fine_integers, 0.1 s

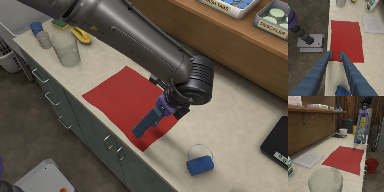R 604 -436 103, 2 37 -93, 99 -11 -2, 46. Camera 277 -747 882, 43 42 -80, 69 -72 -1
60368,-43632,10329,-21234,-19010,-3807,4575

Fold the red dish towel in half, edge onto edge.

59567,-46175,8571,-20272,-20072,-3872,4575
